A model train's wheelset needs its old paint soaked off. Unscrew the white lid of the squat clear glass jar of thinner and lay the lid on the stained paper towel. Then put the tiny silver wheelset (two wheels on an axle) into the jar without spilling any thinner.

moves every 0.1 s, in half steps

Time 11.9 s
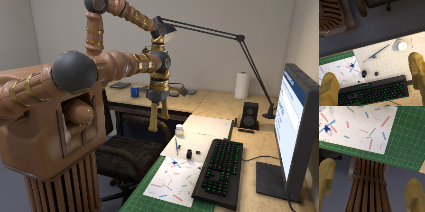C519 R503580431500600500462500407100e451521375 L501557523499600500538501593100e436474490

R496500499 L496500499
R498498502500508500500 L499502504498496502500
R497500503500520500500 L500510508495490505500e559512495
R497502505500544500500 L505526513489480512500e589520496
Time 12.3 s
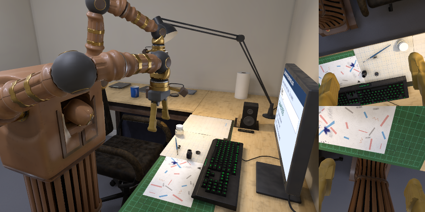C519 R503580431500600500456500410100e451521375 L501558524497600498535503594100e437474491

R498502508500568500500 L508540518483468519500e620532495
R498504508500594500500 L515556524476456523500e644542517
R500504510500616500500 L519568531471444528500e653552548
R500506510500628500500 L521576536466438531500e651560576
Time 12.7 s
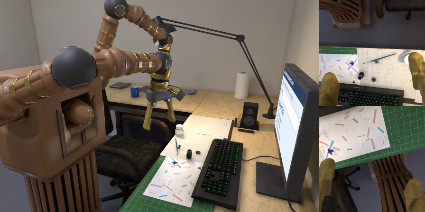C519 R503581432500600500416500446100e451519377 L504568527486597482508519598100e454478493

R499506512500636500500 L522580538463436535500
R500506510500638500500 L523580536463436535500
R500506510500638500500 L524580536465434535500
R500506510500638500500 L524578536465434535500e595594612
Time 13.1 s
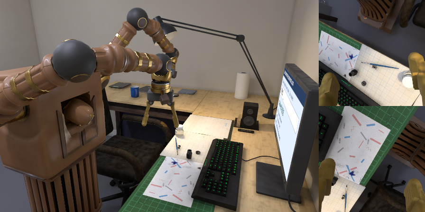C519 R504582434500600500402500522100e450515381 L508581533478587455467536587100e473488511

R499506512500638500500 L524578536465434535500
R499506512500638500500 L524578536466436533500
R499506512500638500500e504498538 L526578537466436533500
R500506510498638500500 L529578535466434533500
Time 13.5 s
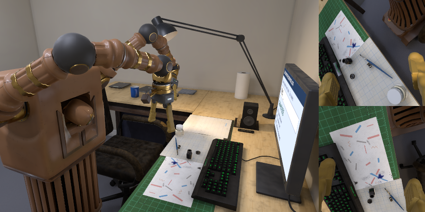C519 R504584436499600500448499585100e448512385 L513595539483571432431540560100e484504530

R500506510498638500500 L529578535464434533500
R500506510500638500500 L528578537464434533500
R500506510500638498500e514518520 L528576537464434533500
R500506508500638500500e520530511 L530576538465434535500
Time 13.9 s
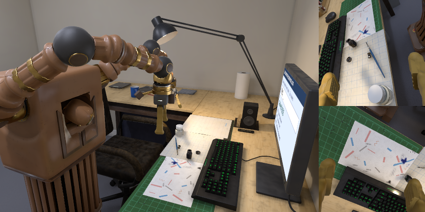C519 R505585438500600500525500597100e447508391 L519608545500553415407532520100e487522547

R500506510500638500500e523536507 L531576536465434535500
R500508510500638500500e522536509 L531574536466436533500
R498508510500638500500e521534507 L531572536466438531500
R498506510500632500500e521534507 L525562533471444526500
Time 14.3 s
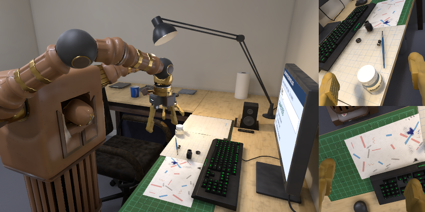C519 R506586439500600500587500550100e448510392 L524621551522537410403512481100e484541559

R498504508500620500500e521534507 L520550527476454523500
R498504508500598500500e518530510 L514534518484466517500
R499502506500574500500e516526512 L510520510491480510500
R497502503500546500500 L503508505497490503500
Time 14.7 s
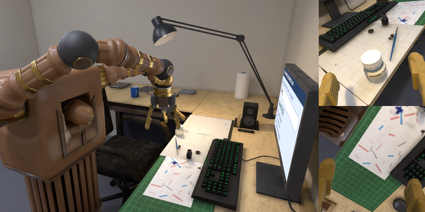C519 R506587440500600500600500497100e448511393 L527627555536532412407500462100e480550564

R496500501500524500500
hold
R496498501
hold
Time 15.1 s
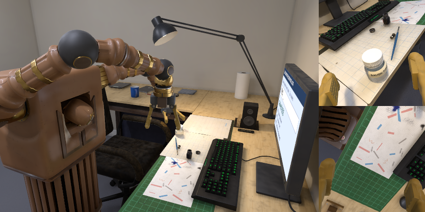C519 R506587440500600500600500490100e448510393 L527628555537532412408500462100e480551565

hold
hold
hold
R494498501 L494494499
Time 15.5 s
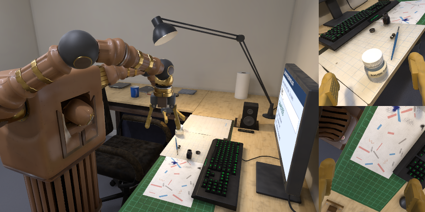C519 R506587440500600500600500490100e448510393 L527628555536532412408500462100e480551564

R492498500
hold
L496494499
hold
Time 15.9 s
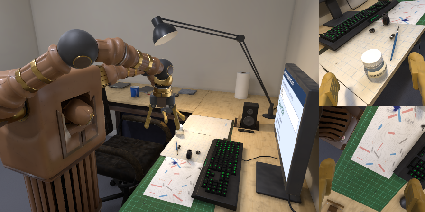C519 R505587440500600500600500490100e448510393 L527627555536532412408500462100e480550564

hold
hold
L497502493500500500470
L501510486
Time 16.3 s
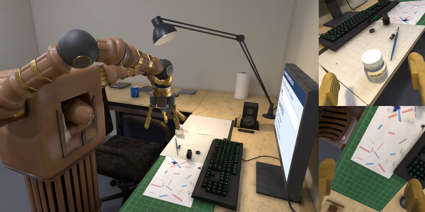C519 R505587440500600500600500490100e448510393 L527628554536532412408500462094e480550564

L508522473
L513532462
L517540453
L520546447
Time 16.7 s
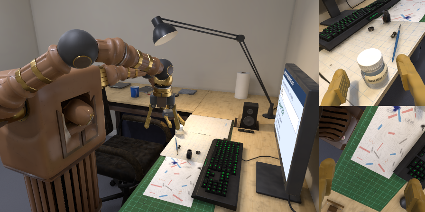C519 R505587440500600500600500490100e448510393 L530634548536531412408500462070e482553563

L520542449
L517536455
L512526464
L508518473
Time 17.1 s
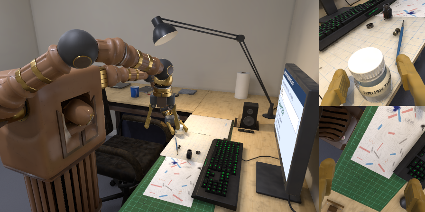C519 R505587440500600500600500490100e448510393 L533640540536531412408500462070e485558559

hold
hold
hold
L496496499500500500460
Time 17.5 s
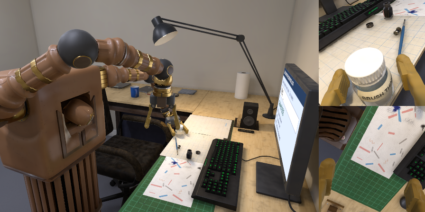C519 R505587440500600500600500490100e448510393 L534641539536532412408500462070e485559558

hold
hold
hold
hold
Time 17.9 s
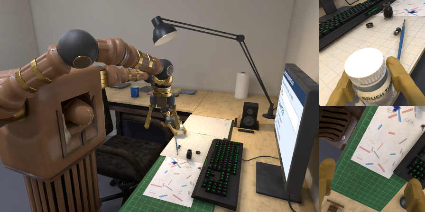C519 R506587440500600500600500490100e448510393 L534641539536531412408500462042e485559558

hold
hold
hold
R496498501500500500460 L496490499e514504483
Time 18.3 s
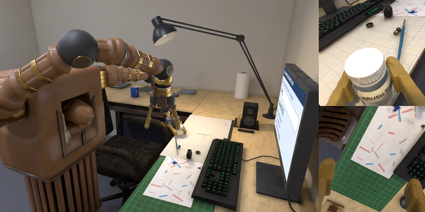C519 R506587440500600500600500490100e448510393 L534641539536532412408500462042e485559558

R496498501500500500460 L495480495
R496498501500500500460 L493462484
R496498501500500500466 L490448471
L485434449
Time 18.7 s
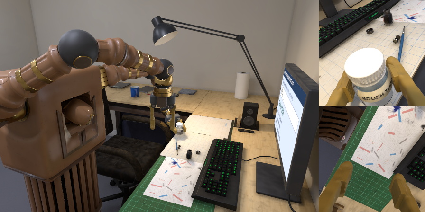C519 R506587441499600500600501490056e448510393 L533636536537532413408500461042e486553558

L481428430500500500500e517414471
L476434408e522418460
L471448393e523430454
L467466377e523448454
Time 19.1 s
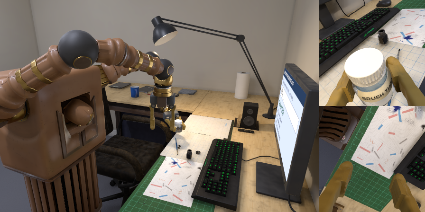C519 R506587440499600500600501490056e448510393 L529626520537532413408500461042e487538555

L465482369e524468456
L464490364e526482457
L464496371
Re524544485 L472498407
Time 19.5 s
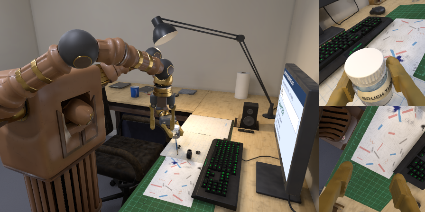C519 R506587441499600500600501490056e448510393 L525625501537532413408500461042e489532550

Re531562470 L483498451
Re538580461
Re537586463
Re536590469
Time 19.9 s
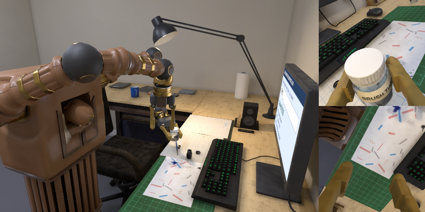C519 R505587441499600500600501491056e452517388 L523625494537532413408500461042e490532549

R496500499e534590477 L495496493
R497506503e527576490 L488498456
R499516506 L477498413
R501530513 L469498378e534516452
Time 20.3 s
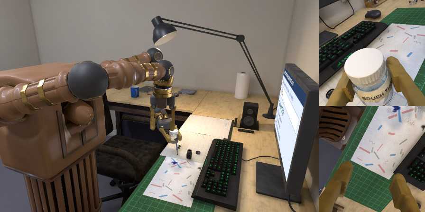C519 R506589441499600500600501490056e455528384 L521625486537531412408500461042e491532547

R503544521 L464498364e538520443
R508558528 L462498362e543526430
R509568533 L462498364e545528420
R509570533 L464496371e545526412
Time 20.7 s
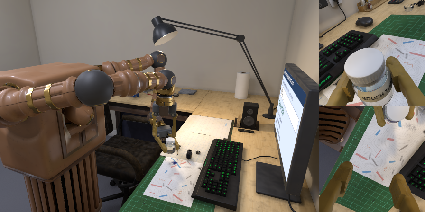C519 R508598445499600500600501490056e457533388 L516625463537531413408500461042e496535539

R507566530e516564539 L466498381e540526409
R505554524e511560533 L471498405e533522417
R502540517 L475500429
R500522510 L485498458
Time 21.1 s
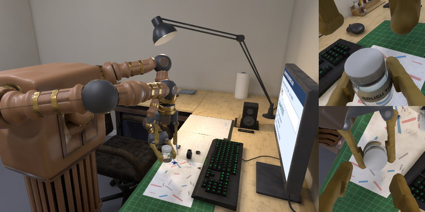C519 R509607449499600500600501490056e459540393 L511625447537532413408500461042e501538527

L490498479
hold
R496498501
R496498501
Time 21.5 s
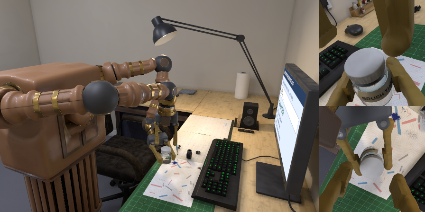C519 R509608450499600500600501490056e459541393 L511625446537532412408500461042e502539525

hold
hold
hold
L497500503
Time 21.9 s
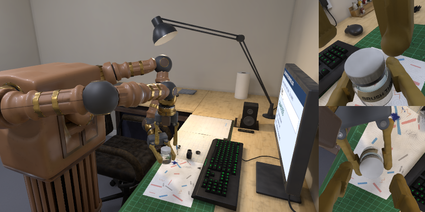C519 R509608450499600500600501490056e459541393 L511625446537532412408500461042e502539525

hold
hold
hold
hold
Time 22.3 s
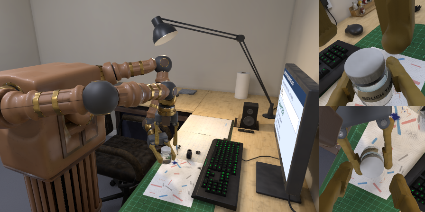C519 R509608450499600500600501490056e459541393 L511625446537532412408500461042e502539525

R496504501500504500500
R496512501500508500500
R496524501500514500500
R496532501498516498500
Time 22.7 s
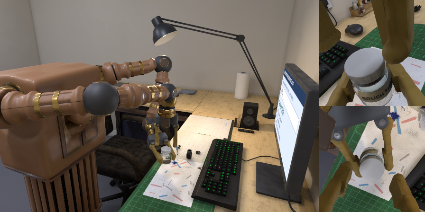C519 R510611450499600500599501485056e459542393 L511625446537532412408500461042e502539525

R496534501498516498500
R496530501500514500500
R496520501500510500500
R496512501
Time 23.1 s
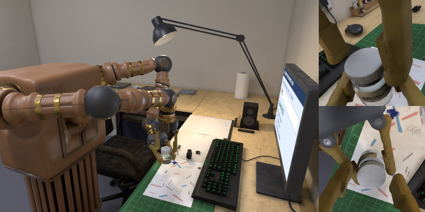C519 R510616450499600500598501478056e460545394 L511625446537532412408500461042e502539525

hold
R496502501500500500470
hold
hold
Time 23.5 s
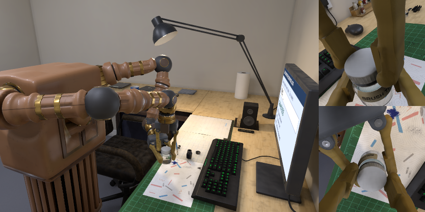C519 R510617450499600500597501478040e460545394 L511625446537532412408500461042e502539525

hold
hold
hold
R496498499500498498500
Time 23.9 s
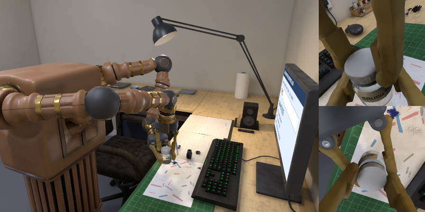C519 R510616450499600500597501478039e460545394 L511625446537532413408500461042e502539525

R496498499500488498500
R496496499500472498500
R496496501500444500500
R496496499500416500500 L494498501500504500500
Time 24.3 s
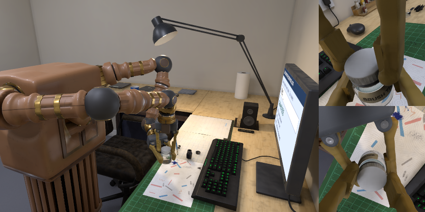C519 R510616450499600501600501494039e460545394 L512625446539532414409500459042e502539525

R496498499498388498500
R496496499498368498500
R496496499498356498500
R496496499500354500500
